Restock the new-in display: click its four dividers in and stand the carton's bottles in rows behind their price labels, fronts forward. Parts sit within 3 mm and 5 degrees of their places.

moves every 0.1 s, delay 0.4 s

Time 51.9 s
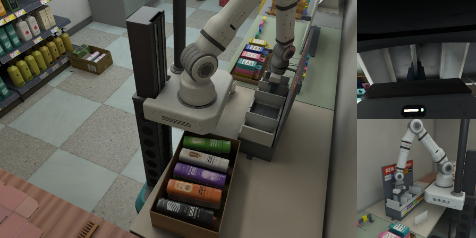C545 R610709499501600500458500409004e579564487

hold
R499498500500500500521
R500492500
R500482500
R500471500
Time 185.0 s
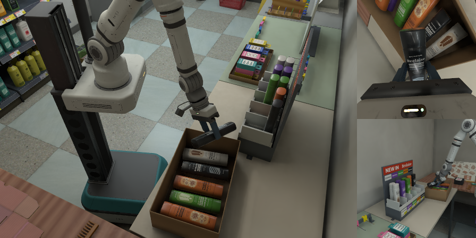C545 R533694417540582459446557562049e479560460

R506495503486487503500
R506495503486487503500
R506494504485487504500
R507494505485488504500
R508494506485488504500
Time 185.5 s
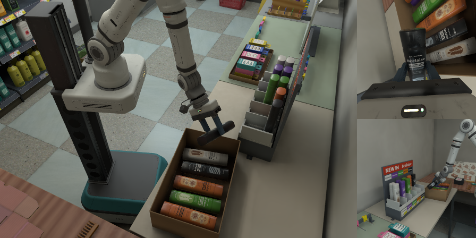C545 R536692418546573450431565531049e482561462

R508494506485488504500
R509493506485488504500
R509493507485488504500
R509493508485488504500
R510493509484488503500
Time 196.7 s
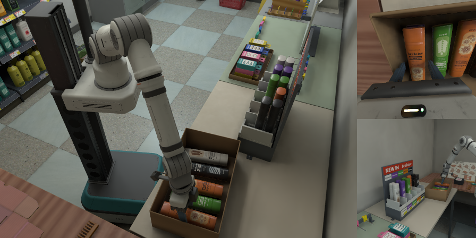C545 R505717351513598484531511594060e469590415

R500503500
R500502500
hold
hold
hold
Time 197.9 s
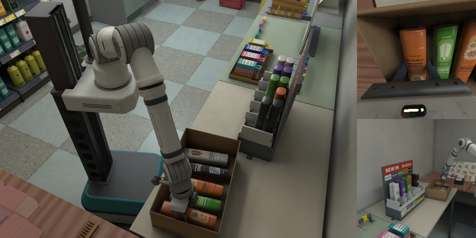C545 R505719351513598484531511594049e469591414

R505461510496494499500
R508472513494490499500
R511481515492487499500
R513489518491485499500
R514494519490484499500
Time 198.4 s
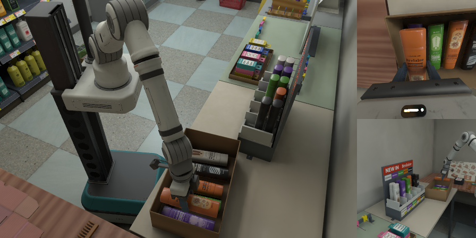C545 R506699355515597482527514595049e466576423

R515497521489483499500
R515497521489483499500
R515496522489484500500
R515497522489484501500
R516497523488483501500
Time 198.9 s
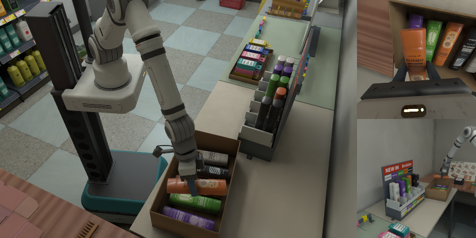C545 R513693364523593471502529596049e466569432

R515496523488483501500
R514496524488484501500
R515495524488485502500
R515495524488485503500
R514495524488484503500
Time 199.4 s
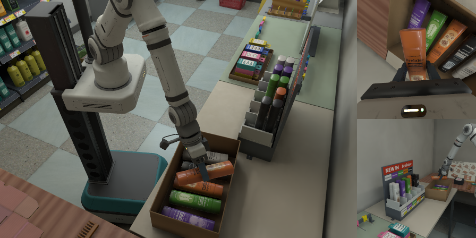C545 R521692375532586460474548584049e469565439

R513495523487484503500
R513495523487484503500
R513495524487485503500
R513495524487485503500
R513494524487485503500
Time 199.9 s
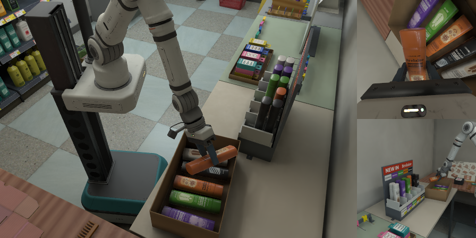C545 R528690388540578452451563561049e473562447

R513494524487485503500
R513494524487485503500
R513494524486486503500
R512494524486486503500
R512494524486486504500
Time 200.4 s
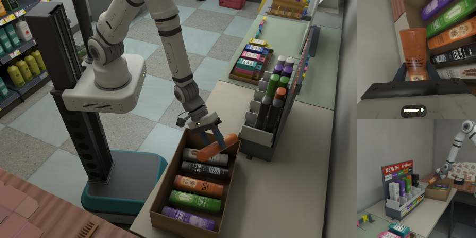C545 R535687400550569447435570529049e477562453

R513493524486486503500
R513494524486486503500
R513494525485486503500
R513494525485487503500
R513494525485487503500
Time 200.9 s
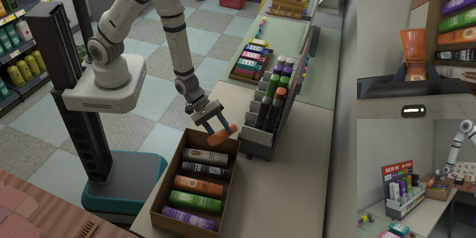C545 R542684412560558445428569494049e482562460

R514494525485487503500
R514494526485487503500
R514494526485487502500
R514494527484487502500
R514495527484487502500
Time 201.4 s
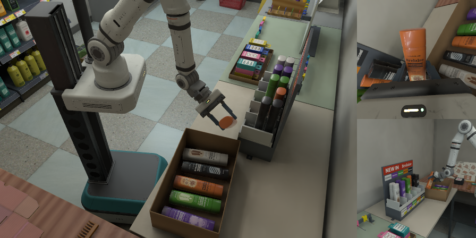C545 R549682425570547446430558460049e487564466

R514495528484487502500
R515495528484488501500
R515496528484488501500
R516497529484488501500
R516497530484488500500
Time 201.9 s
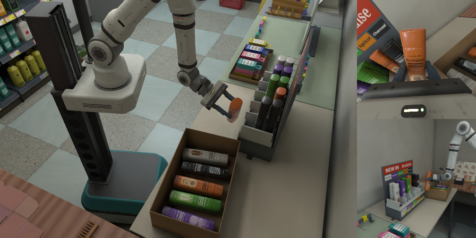C545 R556679439580536452440540430049e493567473

R516498530484488500500
R516499528484489500500
R515499525486491499500
R512500519489493499500
R509500513493495499500
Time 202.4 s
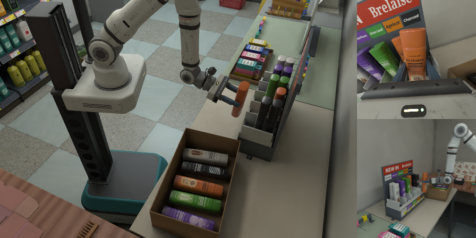C545 R564678455589524461457516411049e500572480

R505499507496497500500
R502499503
hold
hold
hold
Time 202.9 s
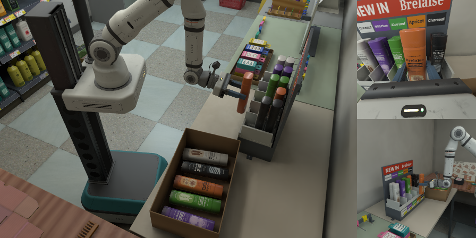C545 R570678463593517468467500406049e504576484

R504499497
R510499495
R520500491
R528501487
R531503485
R530505486
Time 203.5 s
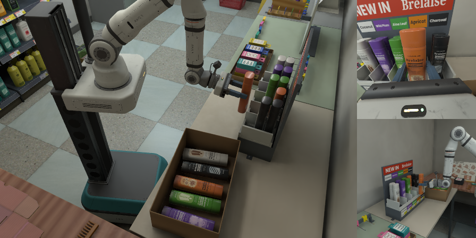C545 R572678463593517468467500405049e504576483

R525509488
R520512491
R513513493
R508512495
R504509498
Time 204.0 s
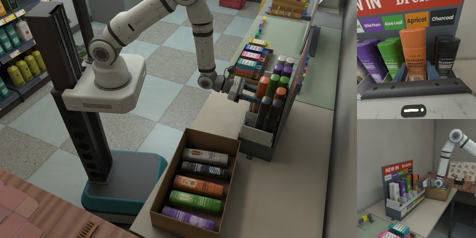C545 R587680456593517468467500405049e507581479

R502507499
R500505500
R499503500500500500511
hold
R500501500
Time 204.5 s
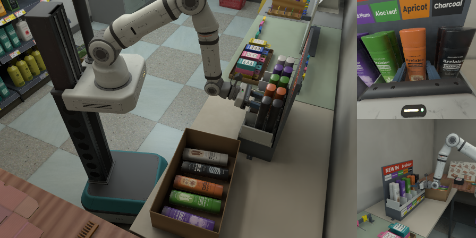C545 R591686454593517468467500405049e511587477

hold
hold
hold
R494499502
R487498504
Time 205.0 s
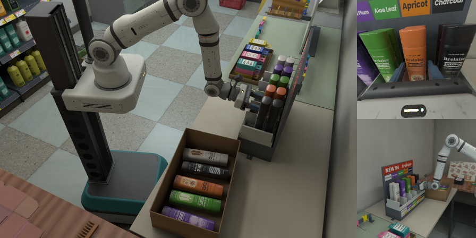C545 R591687454593517468467500405060e512588477

R477496507
R469494508501501500500
R466494504504503500500
R467494496508505500500
R474497486512508500500
R480499478515510500500
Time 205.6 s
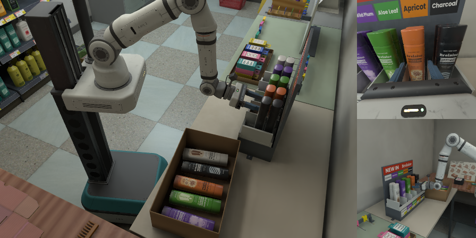C545 R583686456593517468467500406060e510585479

R484501474516511500500
R485502474517511500500
R486502474517511500500
R486502476517511500500
R486502477516512499500
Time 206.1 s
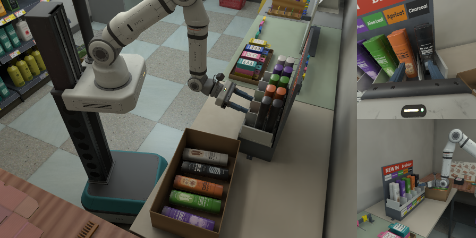C545 R570685449588525460454520413060e504578476

R486503478516512499500
R486503480517512498500
R486503480517512498500
R486504482516512498500
R486504482516512498500
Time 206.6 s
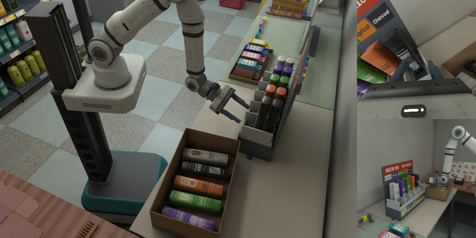C545 R563686436579538452439544434060e499573470

R486504484516513498500
R486504484516513498500
R487504485515513498500
R486504486515513498500
R486504487515513497500
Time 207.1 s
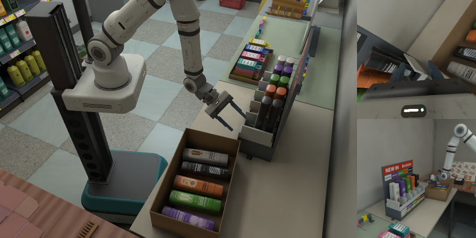C545 R556688427570550449430562464060e493569465

R487504488515513497500
R488505488515513497500
R488505489515513498500
R487505490515514498500
R488504490515514498500
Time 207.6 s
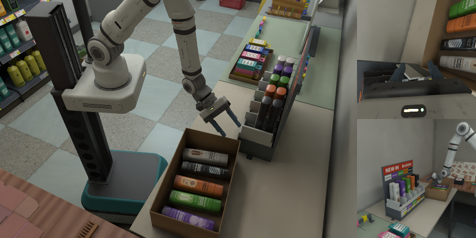C545 R549690420561561449429570499060e488566462

R488504491515514498500
R488504491514514498500
R488505492514514498500
R489505493514515498500
R489505493514515498500
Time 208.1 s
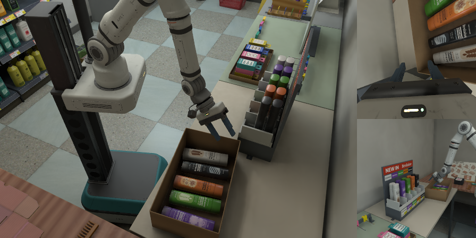C545 R543693414551572454435568534060e484564458

R489504493514515499500
R489504493514515499500
R490504494513515499500
R490504494513515499500
R490504495513515500500
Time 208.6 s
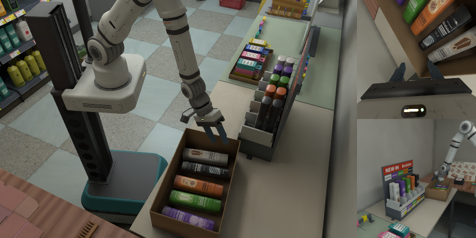C545 R537696410542582461451557566060e480563455

R490504494513516500500
R491504495513516500500
R491504495513516501500
R490504496513515501500
R490504495512516502500
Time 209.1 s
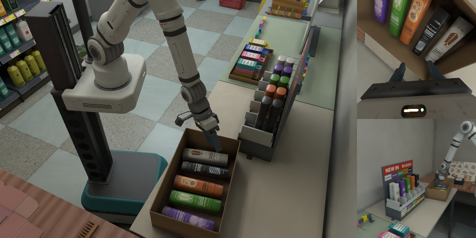C545 R532698407534589471473539588060e478563451

R491504495512516503500
R491505495512516503500
R491507495512515503500
R492511496510514503500
R494517497508512503500
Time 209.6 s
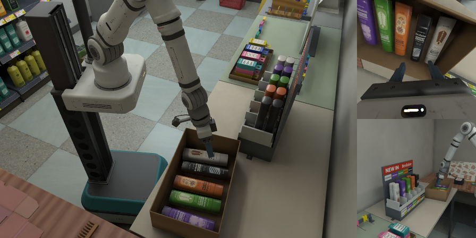C545 R527700405525595483499518598060e477564447

R496524498506508502500
R498528498503504501500
R499525499
R500518500
R500510500500500500500
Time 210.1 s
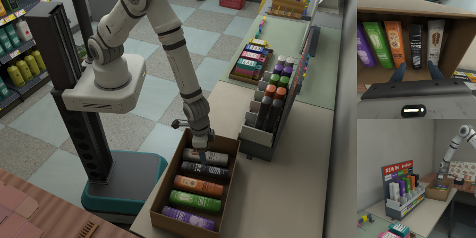C545 R523707403517598495521502598060e479570440

hold
hold
hold
hold
R500502500
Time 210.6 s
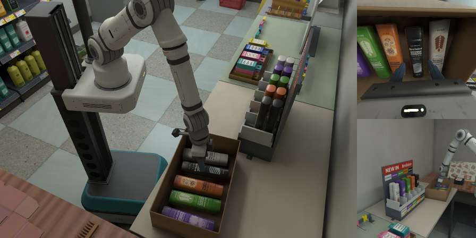C545 R523715402517598496522501598060e482576436

R500506500
R500511500
R501515500
R501518500
R501519500
R500519500
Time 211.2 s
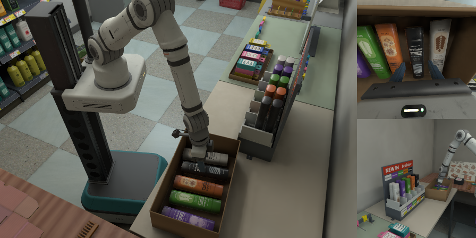C545 R523718402517598495522501598060e483578436

R500518500
R500515500
R499513500500501500500
R499508500
R500505500500500500484
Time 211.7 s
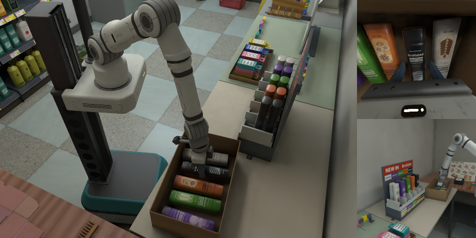C545 R524727402517598496522501598060e487585432

R500503500
hold
hold
R500500500
hold
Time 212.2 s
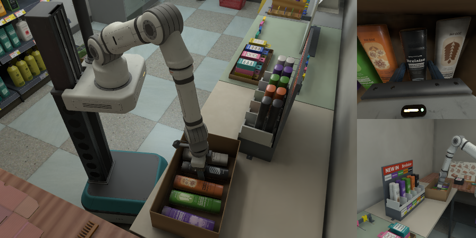C545 R524732402517598496522501597053e488588431

R500500500500500500494
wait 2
R500497500
R500493500
R500484500
R500475500500500499500
R500462501
R499454501
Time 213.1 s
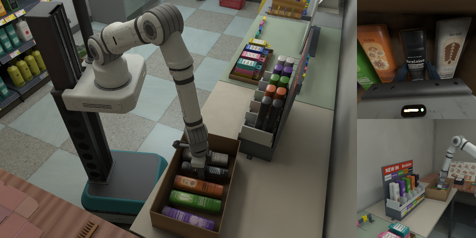C545 R524731402517599496522501597049e488587431

R498449501
R498450501499499500500
R499455500498497499500
R499464501496494499500
R501476502493490498500
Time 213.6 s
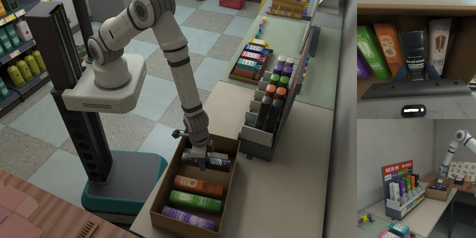C545 R523712403518598495522500597048e480573438

R503485502491487498500
R504493502490486497500
R505496502489485497500
R505498502488485498500
R505498503488485498500
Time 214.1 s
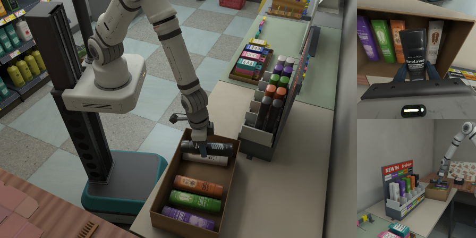C545 R523696403521597489509509599048e473562447

R506498503488484498500
R506498502487484499500
R506497502487485500500
R506496503487486500500
R506496503487486500500
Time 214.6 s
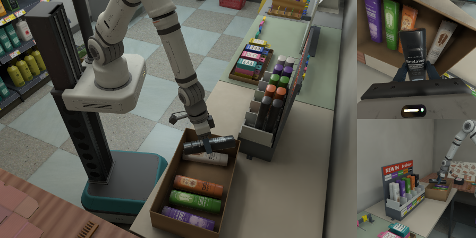C545 R526695405530592476484530594049e473561450

R506496503487485500500
R506496504487485501500
R507495504487486501500
R507495505486486502500
R507495505486486502500
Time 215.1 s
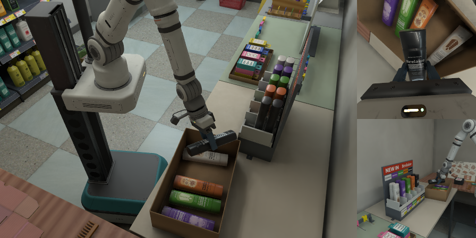C545 R529693406538585464460550577049e475560453

R507495505486486502500
R507494505486486502500
R508494506486487502500
R508494506486487503500
R508494507486487503500
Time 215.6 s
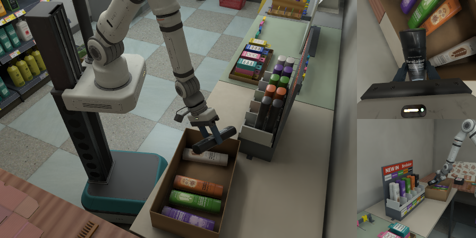C545 R533691408545577454442564550049e477560456

R509494507485487503500
R509494508485487503500
R509494509485487503500
R509493509485488503500
R509493510485488503500
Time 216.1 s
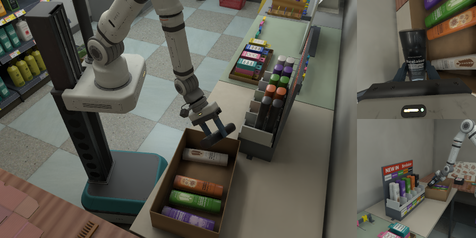C545 R538688411554566448431570517049e480562458

R510493511485488503500
R510493512485488503500
R510493512485488503500
R510493512485488503500
R511493513484488503500
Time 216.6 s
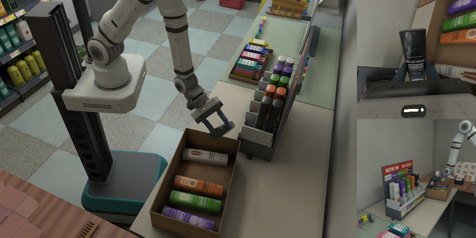C545 R542685416562555444427566483049e485563461

R511493514484489503500
R511494516484489503500
R511494516484489503500
R511494517484489502500
R512494518484489502500
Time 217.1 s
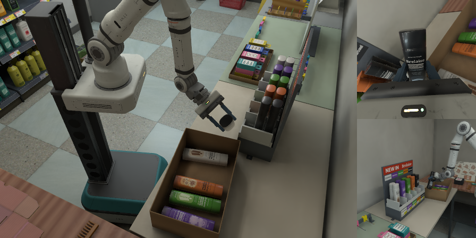C545 R548682423571543444430552451049e489566464

R512495519483489502500
R512495520483489502500
R512496521484490502500
R513496521484490502500
R513497520484491501500
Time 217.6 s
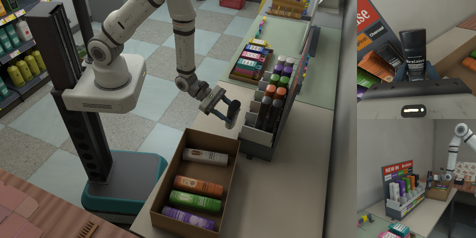C545 R554679432580530448440531426049e494570467

R511498518486492501500
R509499515490493500500
R507498510493495500500
R504499505496497500500
hold
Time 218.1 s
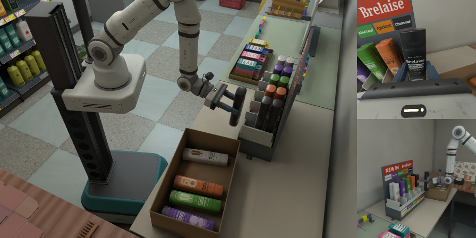C545 R560678443587519455453506412049e500574472

hold
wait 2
R504499498
R509500496
R517500493
R522501490
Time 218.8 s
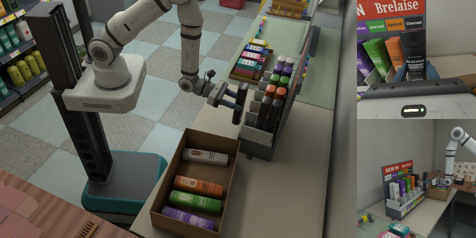C545 R562678445589517459458500409048e502576472

R523501489
R519503491
R512505495
R506508498
R502511499
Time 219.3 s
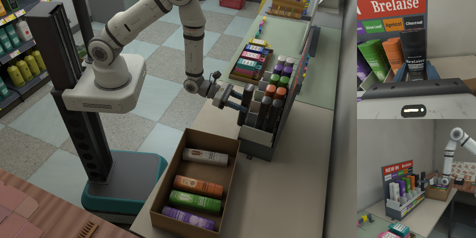C545 R570678442589516458458500409048e503577471

R500514500
R499514500
R499512500
R500507500
R500504500500500500512
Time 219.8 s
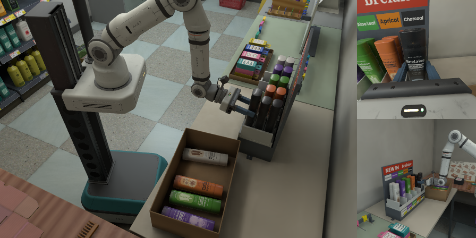C545 R575683440589516458458500409048e506582469

hold
hold
hold
hold
hold
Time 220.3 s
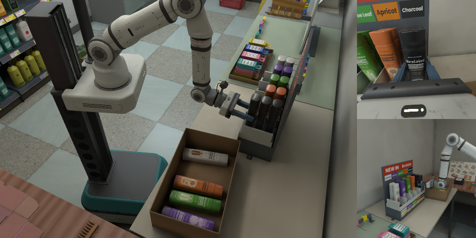C545 R575687440589516458458500409049e508586469

hold
hold
hold
hold
hold
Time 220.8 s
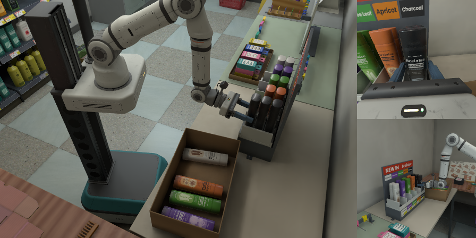C545 R575687440589517458458500409060e508586469

R495499503
R489498506
R479496509500500501500
R471495510500501502500
R469495505501501504500
R472496497502502508500
R479500483503502513500
R486504474504502516500
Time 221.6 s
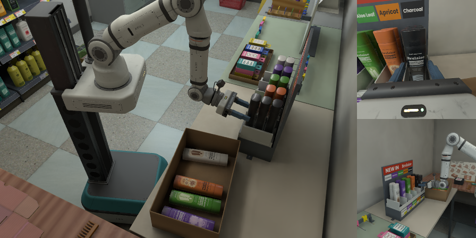C545 R569686443589517458458500409060e507583470

R490508467504502518500
R491510465505502519500
R489510465505502519500
R488510465505502519500
R487511465506501520500
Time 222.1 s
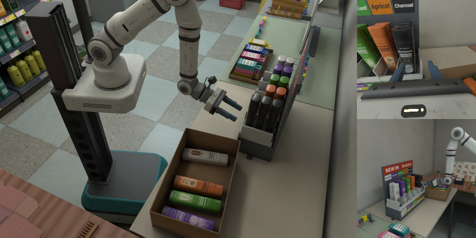C545 R558686436583536457456495411060e496572465

R486511465507500520500
R484511465507500519500
R482510466506500519497
R481509466507499519497
R479508466508499519500
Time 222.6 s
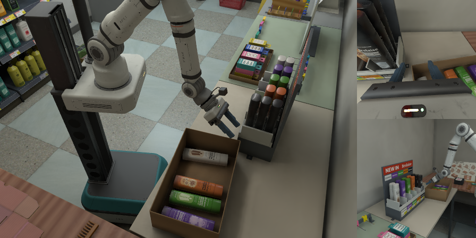C545 R552692418564565460456488411060e486566457

R477508465508499519500
R476507466508498518500
R474505466509498518500
R472504466510498518500
R472504466510498518500
